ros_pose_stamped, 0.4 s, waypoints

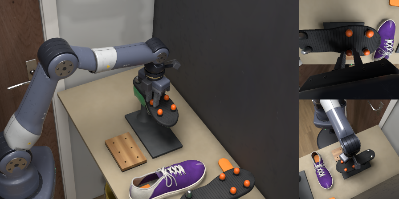R 525 218 211, 0 0 -100, 65 -76 0, 25. Camera 377 -1030 1442, 8 71 -70, 100 -7 4
pose: {position: {x: 0.5251, y: 0.2183, z: 0.2110}, orientation: {x: 0.937, y: 0.349, z: -0.002, w: 0.001}}
gripper: {position: 0.0247}

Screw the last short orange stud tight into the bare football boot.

pose: {position: {x: 0.5252, y: 0.2184, z: 0.2114}, orientation: {x: 0.682, y: 0.731, z: -0.002, w: -0.001}}
